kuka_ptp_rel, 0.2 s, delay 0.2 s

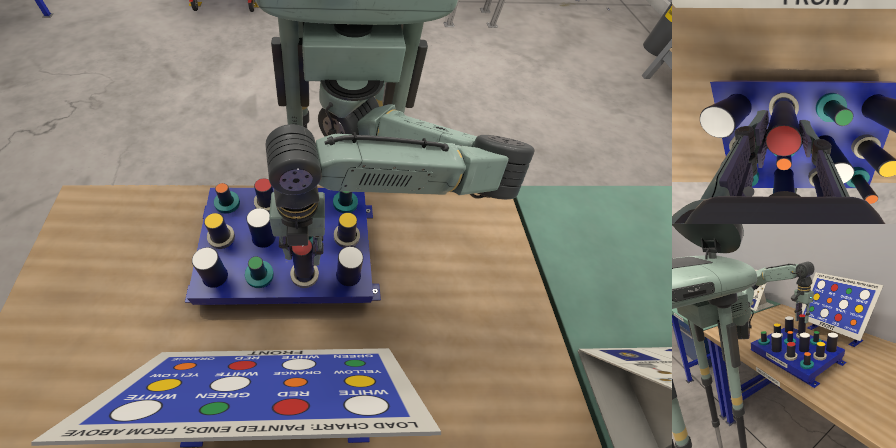R joints -49 106 62 122 -119 -104 -81, 561 -101 168, 0 0 -100, 0 -100 0, 39. Torso joints 618. Base. Camera 890 -62 770, -54 4 -84, 2 100 3

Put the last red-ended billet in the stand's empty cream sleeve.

PTP_REL {A1 0.07, A2 -0.53, A3 0.80, A4 0.62, A5 0.78, A6 0.53, A7 -0.22}
GRIP(29.0)
